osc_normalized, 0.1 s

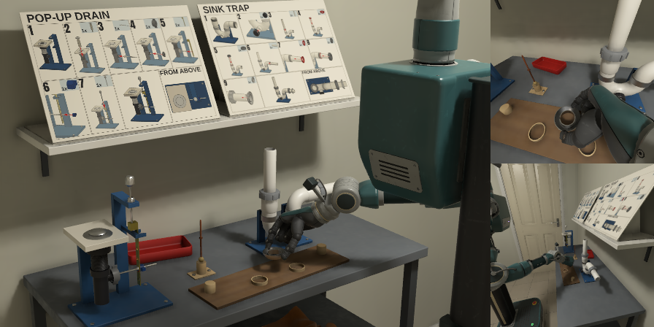R 510 -66 60, 5 61 -79, 99 -11 -3, 35, tips 15 12 124, 15 79 125, 7 45 63, -10 41 57, -22 41 51. Base. Camera -657 998 757, 74 -61 -29, -64 -77 0

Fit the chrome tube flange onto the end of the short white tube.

[-0.007, -0.135, 0.022, 0.143, 0.083, -0.093, 0.58, 0.000, 0.000, 0.000, 0.000, 0.000, 0.000, 0.000, 0.000, 0.000, 0.002, 0.008, -0.006, 0.000, 0.000, 0.000, 0.000, 0.000, 0.000]
